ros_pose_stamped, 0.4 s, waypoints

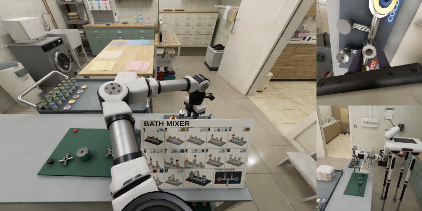R 719 -186 956, -1 -1 -100, -90 -43 2, 33. Base. Camera 254 0 1462, 75 0 -66, 0 -100 0
pose: {position: {x: 0.7195, y: -0.1861, z: 0.9560}, orientation: {x: 0.847, y: -0.531, z: -0.004, w: 0.007}}
gripper: {position: 0.0326}
base: {forward: 0.0000, left: 0.0000, turn_left: 0.000}

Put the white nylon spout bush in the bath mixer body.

pose: {position: {x: 0.7211, y: -0.1849, z: 0.9559}, orientation: {x: 0.847, y: -0.531, z: -0.002, w: 0.001}}
gripper: {position: 0.0436}
base: {forward: 0.0001, left: 0.0001, turn_left: 0.000}
